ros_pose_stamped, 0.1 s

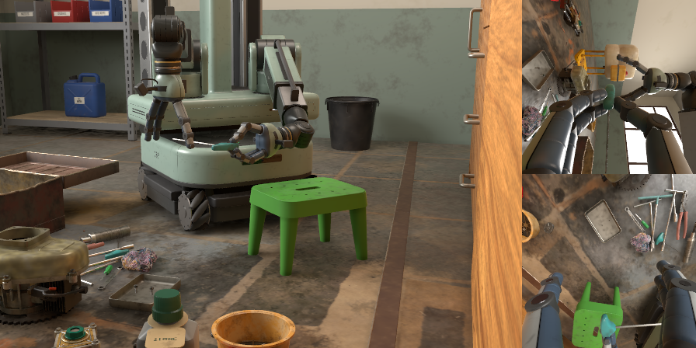R 602 -408 357, 0 0 -100, -96 -27 0, 126, tips 0 -76 146, 12 75 146, -12 74 147. L 565 -225 320, 29 -96 -1, -3 -2 100, 5, tips 0 12 144, 12 -11 146, -12 -8 146. Camera 1989 -900 585, -87 45 -21, 46 89 0
right_pose: {position: {x: 0.6017, y: -0.4080, z: 0.3566}, orientation: {x: -0.796, y: 0.605, z: 0.001, w: 0.001}}
right_gripper: {position: 0.1261}
right_thumb: {thumb_x: 0.0000, thumb_y: -0.0757, thumb_z: 0.1456}
right_index: {index_x: 0.0115, index_y: 0.0745, index_z: 0.1464}
right_middle: {middle_x: -0.0115, middle_y: 0.0741, middle_z: 0.1465}
left_pose: {position: {x: 0.5653, y: -0.2251, z: 0.3200}, orientation: {x: 0.704, y: 0.091, z: 0.114, w: 0.695}}
left_gripper: {position: 0.0050}
left_thumb: {thumb_x: 0.0000, thumb_y: 0.0124, thumb_z: 0.1443}
left_index: {index_x: 0.0115, index_y: -0.0109, index_z: 0.1458}
left_middle: {middle_x: -0.0115, middle_y: -0.0084, middle_z: 0.1457}

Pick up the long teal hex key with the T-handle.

right_pose: {position: {x: 0.6091, y: -0.4461, z: 0.3194}, orientation: {x: -0.818, y: 0.575, z: -0.017, w: -0.007}}
right_thumb: {thumb_x: 0.0000, thumb_y: -0.0749, thumb_z: 0.1457}
right_index: {index_x: 0.0115, index_y: 0.0744, index_z: 0.1464}
right_middle: {middle_x: -0.0115, middle_y: 0.0741, middle_z: 0.1468}
left_pose: {position: {x: 0.5672, y: -0.1606, z: 0.3402}, orientation: {x: 0.718, y: 0.046, z: 0.179, w: 0.671}}
left_gripper: {position: 0.0000}
left_thumb: {thumb_x: 0.0000, thumb_y: -0.0071, thumb_z: 0.1343}
left_index: {index_x: 0.0115, index_y: 0.0071, index_z: 0.1368}
left_middle: {middle_x: -0.0115, middle_y: 0.0086, middle_z: 0.1367}
